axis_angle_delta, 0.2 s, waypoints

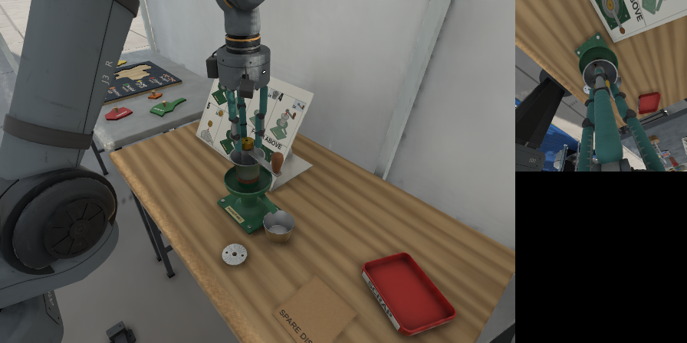R 580 100 225, 0 0 -100, 99 14 0, 38. Base. Camera 252 -338 573, 49 60 -63, 77 -64 -1

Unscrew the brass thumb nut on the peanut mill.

position: 0.0 0.1 0.0; rotation: 0.00 0.00 -1.00 28.9
base: 0.0 0.0 0.0
